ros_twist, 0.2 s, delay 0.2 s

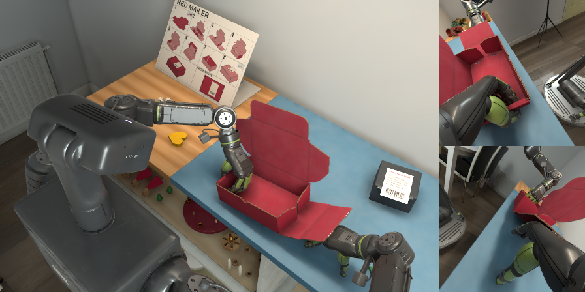R 466 -277 887, 0 16 -99, 2 99 16, 96, tips 15 -12 123, 21 102 125, 4 107 125, -13 107 121, -28 103 103. L 466 64 891, -30 9 -95, 0 100 9, 13, tips 15 -24 124, 24 -51 123, 4 -54 123, -12 -55 121, -26 -54 110. Base. Camera -141 -454 1893, 51 47 -72, 68 -74 0

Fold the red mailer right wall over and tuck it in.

right_twist: {linear: {x: 0.000, y: 0.000, z: 0.000}, angular: {x: 0.00, y: 0.00, z: 0.00}}
right_gripper: {position: 0.096}
right_thumb: {thumb_x: 0.000, thumb_y: 0.000, thumb_z: 0.000}
right_index: {index_x: 0.000, index_y: 0.000, index_z: 0.000}
right_middle: {middle_x: 0.000, middle_y: 0.000, middle_z: 0.000}
right_ring: {ring_x: 0.000, ring_y: 0.000, ring_z: 0.000}
right_little: {little_x: 0.000, little_y: 0.000, little_z: 0.000}
left_twist: {linear: {x: 0.001, y: -0.004, z: 0.003}, angular: {x: 0.03, y: -0.16, z: -0.03}}
left_gripper: {position: 0.050}
left_thumb: {thumb_x: 0.000, thumb_y: -0.014, thumb_z: 0.005}
left_index: {index_x: -0.007, index_y: -0.005, index_z: 0.005}
left_middle: {middle_x: 0.000, middle_y: -0.010, middle_z: 0.005}
left_ring: {ring_x: 0.000, ring_y: 0.000, ring_z: 0.000}
left_little: {little_x: 0.000, little_y: -0.021, little_z: -0.003}
cmd_vel: {linear: {x: 0.000, y: 0.000}, angular: {z: 0.00}}
